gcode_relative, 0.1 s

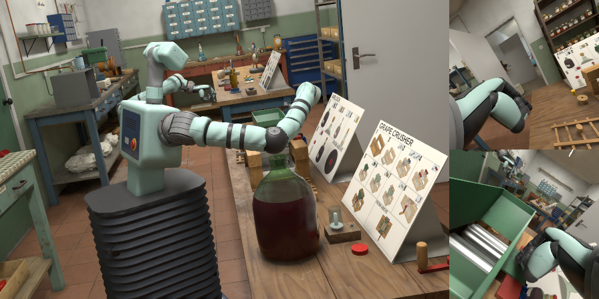R 577 -178 943, -16 26 -95, 42 89 18, 0, tips 18 37 68, 15 36 103, 5 37 63. L 484 312 1029, 31 -40 -86, -92 8 -37, 0, tips 18 -37 67, 15 -39 104, 5 -37 62. Base. Camera -462 -1693 1409, 42 87 -27, 87 -47 -15

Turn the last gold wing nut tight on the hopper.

T1 G91 G1 X5.2 Y4.3 Z-0.1
T2 G91 G1 X-0.1 Y0.4 Z-0.1
